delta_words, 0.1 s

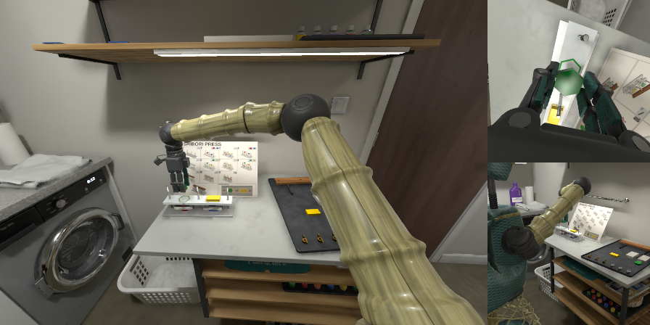R -277 398 610, 0 100 0, 2 0 100, 41. Base. Camera 538, 0 43 91, 100 0 0

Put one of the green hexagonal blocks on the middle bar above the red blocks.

R right 1 down 30 away 1 tipaway 0 close 5 B500500500
